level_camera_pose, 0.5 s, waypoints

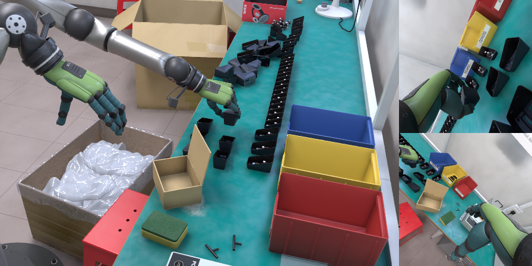R -195 455 686, 0 100 0, 100 0 -3, 96, tips 15 -12 123, 21 106 124, 4 106 125, -13 107 122, -28 104 102. L 125 687 1099, 45 85 26, -82 29 49, 23, tips 15 -19 124, 15 -71 125, 6 -44 64, -9 -41 58, -21 -40 52. Camera 768, 2 57 82, 100 -4 0
R451614422500600500600500497096t500500500i500500500m500500500r500500500l500500500 L531672525545585526418529549023t500500500i500500500m500500500r500500500l500500500

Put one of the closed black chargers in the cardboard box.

L511664510550585514432529567009t501488498i501511498m500499499r499499499l500498498
